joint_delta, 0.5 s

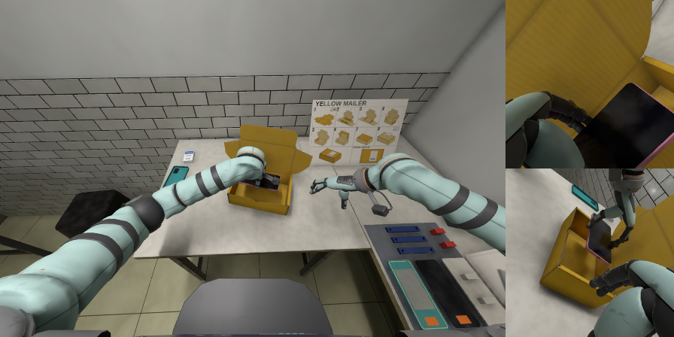R joints 21 71 -24 126 97 -69 11, 378 -238 1004, 0 0 -100, 58 82 0, 81, tips 13 -10 103, 18 89 104, 3 89 105. L joints 53 17 -52 94 53 -101 84, 489 -29 964, -1 0 -100, -97 25 1, 67, tips 12 0 104, 17 -79 106, 3 -80 105. Torso joints 337. Base. Head 0 46. Camera 96 -2 1465, 66 0 -75, 0 -100 0

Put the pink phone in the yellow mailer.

R499500501500501501498500t500500500i500501500m500500500 L505481495478482500515485t502480500i500513501m500507500 B500500500
